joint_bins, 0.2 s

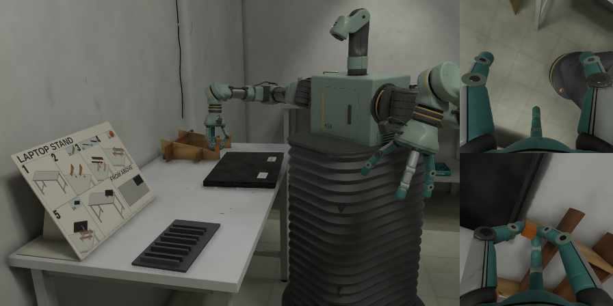R joints 110 108 -104 111 127 -108 83, 274 -563 813, 14 11 -98, 70 -71 2, 11, tips 0 -29 144, 5 2 147, -4 2 147. L joints 94 98 -70 138 -111 105 -70, 305 389 921, 31 -15 -94, 16 -97 20, 142, tips 0 82 147, 70 -41 147, -71 -41 146. Torso joints 222. Base. Camera 1040 931 1245, -47 -84 -27, -86 50 -5

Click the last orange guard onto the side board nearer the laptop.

128 128 128 128 127 129 127 22 128 119 131 140 134 136 116 135 136 128 128 128 128 128 128 128 255 128 128 128 128 128 128 128 128 128 128 128 128 128
